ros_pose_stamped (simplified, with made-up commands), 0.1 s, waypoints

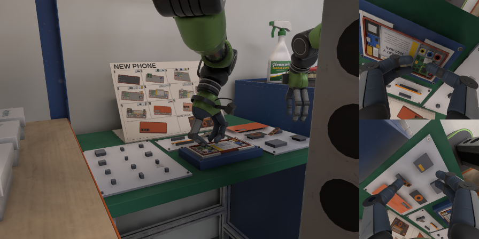R 297 -292 86, 0 0 -100, -86 50 0, 66, tips 0 -42 145, 12 41 147, -12 41 147. L 298 41 35, 4 -12 -99, -28 95 -13, 22, tips 0 21 129, 12 -19 130, -12 -19 131. Base. Camera -282 428 271, 87 -44 -23, -46 -89 -2
right_pose: {position: {x: 0.2969, y: -0.2917, z: 0.0857}, orientation: {x: -0.499, y: 0.867, z: 0.001, w: 0.001}}
right_gripper: {position: 0.0660}
right_thumb: {thumb_x: 0.0000, thumb_y: -0.0420, thumb_z: 0.1453}
right_index: {index_x: 0.0115, index_y: 0.0415, index_z: 0.1470}
right_middle: {middle_x: -0.0115, middle_y: 0.0407, middle_z: 0.1470}
left_pose: {position: {x: 0.2979, y: 0.0409, z: 0.0352}, orientation: {x: -0.141, y: 0.988, z: -0.062, w: 0.011}}
left_gripper: {position: 0.0225}
left_thumb: {thumb_x: 0.0000, thumb_y: 0.0205, thumb_z: 0.1290}
left_index: {index_x: 0.0115, index_y: -0.0189, index_z: 0.1305}
left_middle: {middle_x: -0.0115, middle_y: -0.0192, middle_z: 0.1308}
base: {forward: 0.0000, left: 0.0000, turn_left: 0.000}

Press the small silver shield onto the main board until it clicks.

right_pose: {position: {x: 0.2969, y: -0.2914, z: 0.0858}, orientation: {x: -0.499, y: 0.867, z: 0.001, w: 0.001}}
right_thumb: {thumb_x: 0.0000, thumb_y: -0.0423, thumb_z: 0.1453}
right_index: {index_x: 0.0115, index_y: 0.0416, index_z: 0.1470}
right_middle: {middle_x: -0.0115, middle_y: 0.0410, middle_z: 0.1470}
left_pose: {position: {x: 0.2970, y: 0.0395, z: 0.0251}, orientation: {x: -0.141, y: 0.988, z: -0.069, w: 0.010}}
left_gripper: {position: 0.0218}
left_thumb: {thumb_x: 0.0000, thumb_y: 0.0206, thumb_z: 0.1290}
left_index: {index_x: 0.0115, index_y: -0.0190, index_z: 0.1304}
left_middle: {middle_x: -0.0115, middle_y: -0.0189, middle_z: 0.1307}
base: {forward: 0.0005, left: 0.0003, turn_left: 0.000}
